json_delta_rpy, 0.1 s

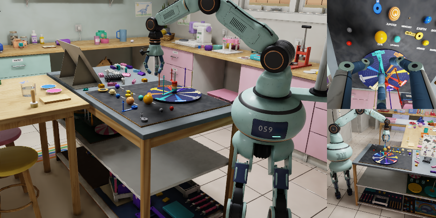R -245 -595 944, -1 1 -100, -90 -45 0, 42, tips 0 -29 147, 25 15 146, -25 14 146. Base. Camera 1385 -169 1331, -92 -21 -34, -23 97 2

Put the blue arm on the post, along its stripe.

{"arm": {"position": {"x": 19.0, "y": -9.9, "z": -7.6}, "rotation": {"roll": -0.2, "pitch": 0.1, "yaw": -0.1}}}
